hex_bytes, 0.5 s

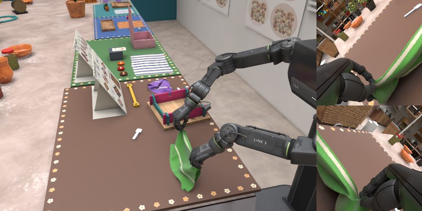R 84 745 1008, -7 100 -3, -89 -7 -46, 0, tips 12 30 105, 20 38 104, 5 39 106, -8 36 47, -18 35 43. L 136 746 769, -7 100 0, 100 7 -5, 0, tips 17 -44 101, 19 -55 105, 4 -31 100, -9 -36 47, -18 -35 43. Base. Camera 851, -1 52 85, 100 2 0

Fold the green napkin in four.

8E44B8A268AA812807FE18008008008008008008008008008008008008008008008DDB58A317427FE7FEFFF800800800800800800800800800800800800800800800800800800
